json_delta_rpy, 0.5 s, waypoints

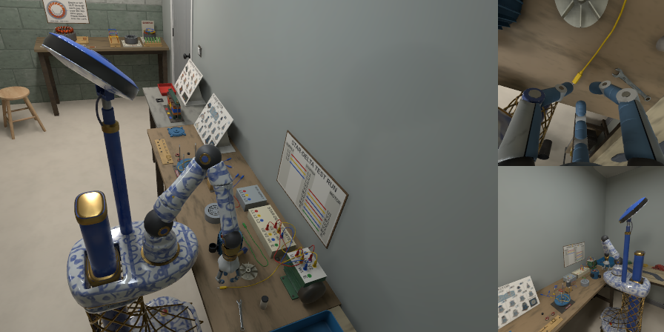R 303 -170 86, 0 1 -100, -15 -99 -1, 30, tips 0 -23 147, 20 12 146, -20 11 147. Base. Camera -62 -924 1302, 37 71 -59, 92 -39 11

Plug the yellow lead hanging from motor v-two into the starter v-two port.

{"arm": {"position": {"x": 0.1, "y": 0.1, "z": -41.8}, "rotation": {"roll": 0.1, "pitch": 0.0, "yaw": 3.0}, "thumb": {"thumb_x": 0.0, "thumb_y": 0.2, "thumb_z": 0.1}, "index": {"index_x": 0.3, "index_y": 0.2, "index_z": 0.7}, "middle": {"middle_x": -0.9, "middle_y": 0.9, "middle_z": -0.2}}, "base": {"forward": 0.0, "left": -0.5, "turn_left": 0.0}}
